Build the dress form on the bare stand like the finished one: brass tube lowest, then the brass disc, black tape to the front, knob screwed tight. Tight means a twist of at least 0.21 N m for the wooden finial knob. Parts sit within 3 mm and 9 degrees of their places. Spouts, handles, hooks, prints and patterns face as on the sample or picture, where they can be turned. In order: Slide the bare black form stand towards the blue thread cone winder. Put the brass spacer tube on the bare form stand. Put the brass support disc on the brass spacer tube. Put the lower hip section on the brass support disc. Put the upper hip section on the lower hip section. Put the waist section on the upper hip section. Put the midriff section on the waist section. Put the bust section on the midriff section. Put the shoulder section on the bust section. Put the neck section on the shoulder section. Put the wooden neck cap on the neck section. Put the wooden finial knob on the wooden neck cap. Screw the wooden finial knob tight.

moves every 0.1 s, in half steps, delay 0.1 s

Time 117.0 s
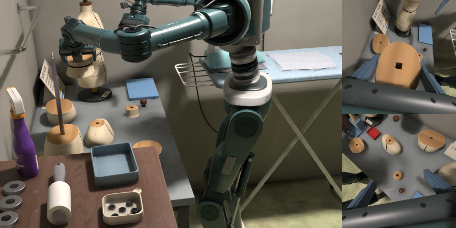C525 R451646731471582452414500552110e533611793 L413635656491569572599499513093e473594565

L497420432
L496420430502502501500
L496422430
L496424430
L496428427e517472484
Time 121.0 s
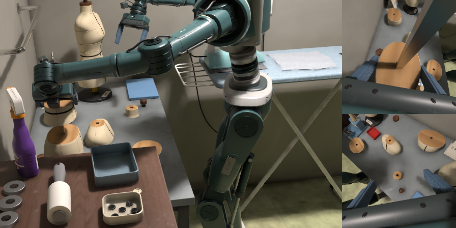C525 R451646731471582452414500552110e533612793 L409652588493569572599498511093e486599551

L500558500
L500538500500500500500
L498524499
L500516500500500500515
L500508500
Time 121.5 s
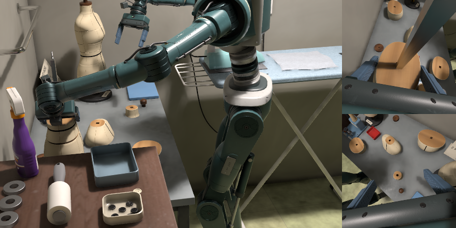C525 R451646731471582452414500552110e533612793 L409664588494569572599498511093e484605554

hold
hold
hold
hold
R504508493500498500500 L500490488
R512518484497496501500 L502480478
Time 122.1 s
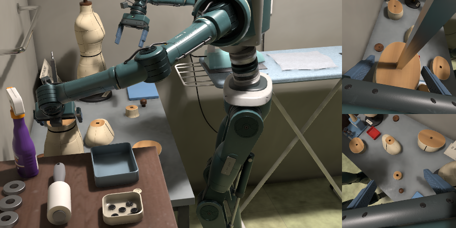C525 R451646731471582452414500551110e533612793 L409665587494569572599498511108e484606554

R522534469496494502500 L506472475500498500500
R529550457495494504500 L514466478498496499500e521474478
R535560451493492503500 L529450487496490500500
R537564448493492503500 L545436495494482499500
R539564444493494503500 L558426501494478499500
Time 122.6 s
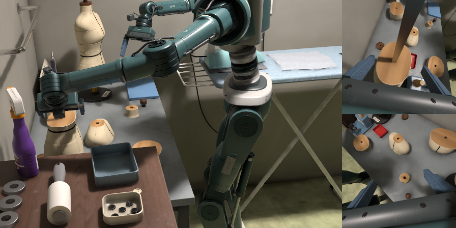C525 R458659721472580446411500546110e536616792 L413654582489571570599498517108e490600548

R538562446496494502500 L564420507493478500500
R535560451496496502500 L568420511492482498500
R533554454494498501500 L570422512493486496500
R523538467 L573424515495492497500
R513522480 L577426519497500498500
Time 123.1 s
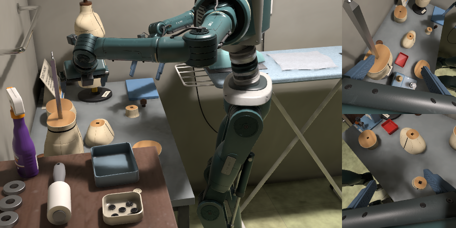C525 R468675706473576441409500542110e538624789 L431632584478576562594499535108e515589535

R506512490 L581430521498508499500
R503504499500500500500 L581432524498514499500
L583432525498516499500e543500496
L586434525499518497500e539502498
L586436520497516498500e533504499
